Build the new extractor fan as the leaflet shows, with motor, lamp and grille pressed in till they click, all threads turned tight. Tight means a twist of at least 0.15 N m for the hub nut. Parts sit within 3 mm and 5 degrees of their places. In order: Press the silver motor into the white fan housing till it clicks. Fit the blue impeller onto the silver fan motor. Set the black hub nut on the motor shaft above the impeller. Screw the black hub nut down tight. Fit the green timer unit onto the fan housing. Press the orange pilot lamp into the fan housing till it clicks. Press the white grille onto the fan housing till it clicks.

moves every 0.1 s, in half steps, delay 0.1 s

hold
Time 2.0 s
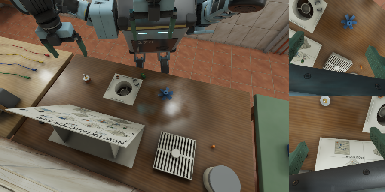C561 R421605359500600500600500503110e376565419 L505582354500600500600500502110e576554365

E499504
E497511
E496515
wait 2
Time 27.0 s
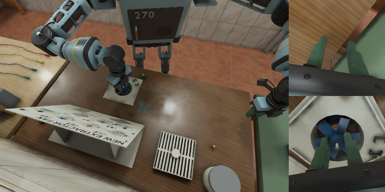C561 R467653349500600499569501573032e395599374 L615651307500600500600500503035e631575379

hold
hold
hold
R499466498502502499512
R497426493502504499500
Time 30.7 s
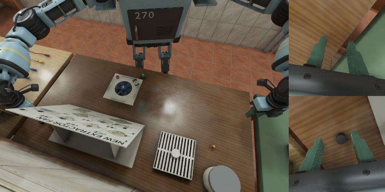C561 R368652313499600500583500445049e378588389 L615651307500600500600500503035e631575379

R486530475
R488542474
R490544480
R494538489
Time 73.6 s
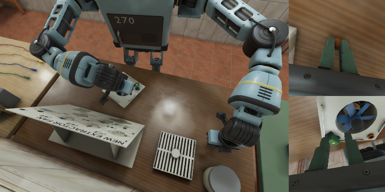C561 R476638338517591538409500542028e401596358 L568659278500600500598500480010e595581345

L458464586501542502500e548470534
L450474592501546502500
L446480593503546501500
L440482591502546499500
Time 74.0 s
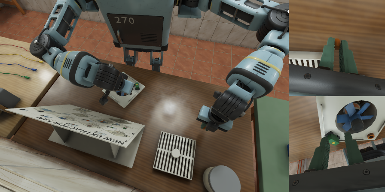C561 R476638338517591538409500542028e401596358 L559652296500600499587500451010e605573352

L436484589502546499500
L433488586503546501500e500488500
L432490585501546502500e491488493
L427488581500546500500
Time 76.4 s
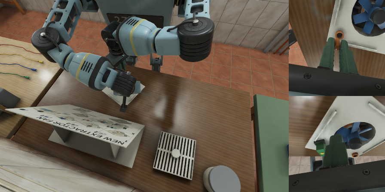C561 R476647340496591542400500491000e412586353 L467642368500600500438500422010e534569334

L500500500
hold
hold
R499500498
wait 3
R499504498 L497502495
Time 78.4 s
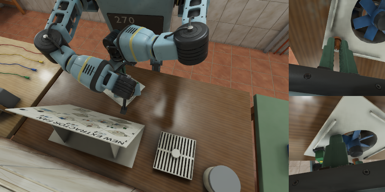C561 R476652339496591542400500491000e412589353 L466650367500600500438500422010e532574334

R498508501
hold
hold
L502504499
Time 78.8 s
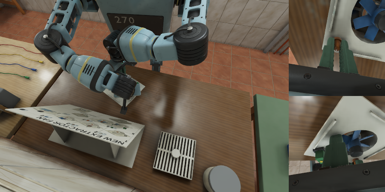C561 R476652339496591542400500491000e412589353 L466651367499600500437499422010e532574334

L502492499
L502488499
R498508501
hold
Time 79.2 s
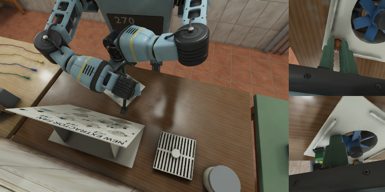C561 R476652339496591542400500491000e412589353 L466650367499600500437500422010e533574334

hold
L498502501
L500506500499500498514
R498500501 L500506500
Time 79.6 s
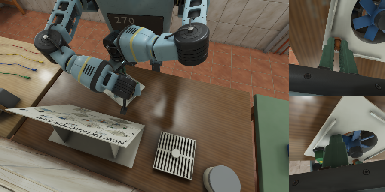C561 R476652339496591542400500491000e412589353 L466650367499600500437500422010e533574334

R497492499
R496482493
R495474487
R493472483 L500500500
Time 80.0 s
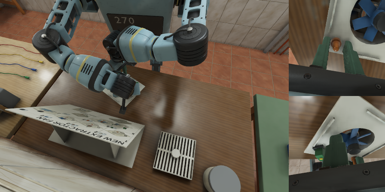C561 R475649338496591542400500491000e412588353 L466651367500600500437500422024e532574334

R491472485
R494484490
hold
R500500500
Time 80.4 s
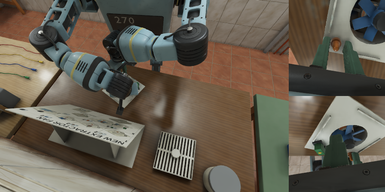C561 R474644335496591542400500491000e412585353 L466650367500600500437500422024e532574334

hold
R496496500500500500540
R471480498495500499540
R441464495487500498540
R414464495481500500535
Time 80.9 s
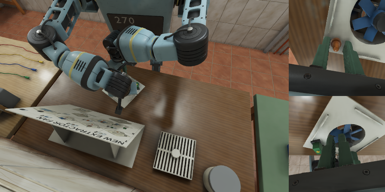C561 R471642335496591540400500491015e408583353 L466651367500600500437500422024e532574334

R397476496478500499500 L500494500500498500535
R390484495478500499500 L502464496500492500500
R389488494480500498500 L510434485500484500500
R389490494480500498500 L527432459500470500500e550454494
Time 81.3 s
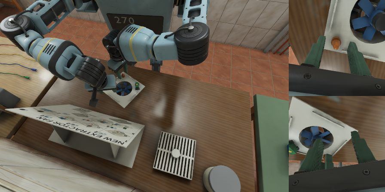C561 R450636335497597525400499491050e387577361 L466647366500600500439500420047e533572334

R390492495478500499500 L544448432500456500500e573462494
R392494494478500499500 L555468416500448500500e583478495
R395496495481500500500 L559486412500448500500e582490498
R412498496486500499500 L561498410502448499500
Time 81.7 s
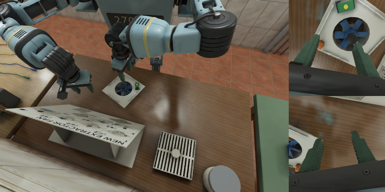C561 R426634333499600509400500491050e367575376 L475635353499600499466499406059e547564333

R432494499488500500500 L559500407500448500500
R462498499 L560506409500448500500
R490500499498500501500 L561508410499448498500
L562510408499448498500e547504509
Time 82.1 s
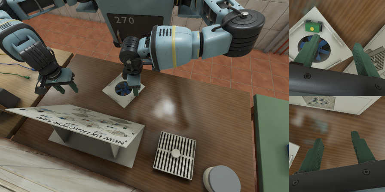C561 R411634333500600500400500491050e357575387 L488635333499600500505500400059e564565333

L560514409500448500500e543504510
L558514410500448500500
L559516412500448500500
L558514410499448498500
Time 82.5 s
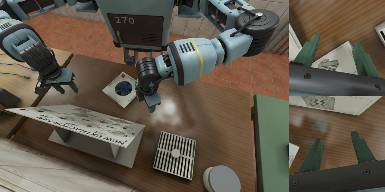C561 R411634333500600500400500491050e357575387 L501638313500600500544501410059e573567335

L558516410497448499500
L559516411498448501500e505510501
L561518410500448500500e497510499
L556516411499450498500
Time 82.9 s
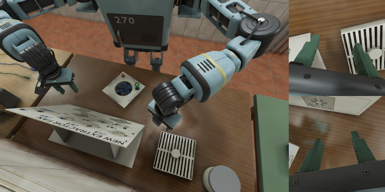C561 R411634333499600500400499491050e357575387 L514641293499600500576501435059e576570336

L553520417499452498500
L545514431497462499500
L535510449498474501500
L516506472498486501500
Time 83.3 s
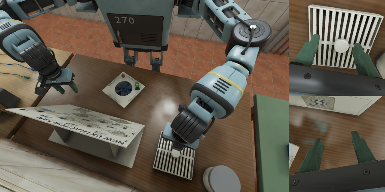C561 R411634333499600500400499491050e357575387 L526645276500600500594500465059e573574335

L504502491
L499500498499500498500
hold
hold
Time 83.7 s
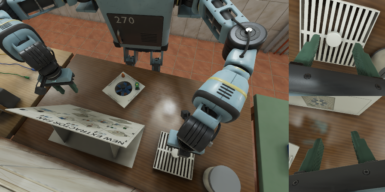C561 R411634333499600500400499491050e357575387 L529646272500600500596500472059e571576334

L496518493
L495534487
L495544487500498500500
L496542489
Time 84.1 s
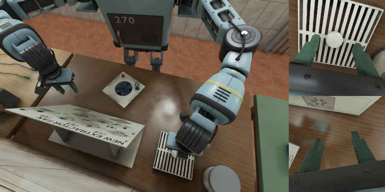C561 R411634333499600500400499491050e357575387 L528650270500600500596500471059e568578334

L497538495
L499528498
L500514500
hold
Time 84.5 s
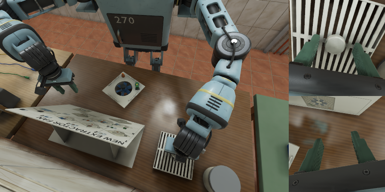C561 R411634333499600500400499491050e357575387 L527658269500600500596500472059e565583333

hold
L498504497
L495504496500500500460
L496502498500500500460
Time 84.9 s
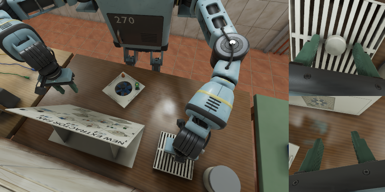C561 R411634333499600500400499491050e357575387 L527658269500600500596500472059e564584333

L499502498500500500460
L500502500500500500460
L500502500
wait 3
L501464506500512500500e516470500
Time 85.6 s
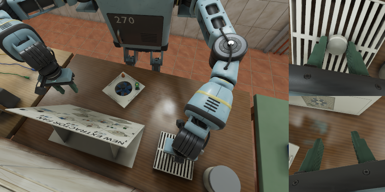C561 R411634333500600500400500491050e357575387 L527658268500600500596500472035e563584333

L500426516500526500500e533446501
L498406536500536500500
L494414561502546499500
L489424576502552499500
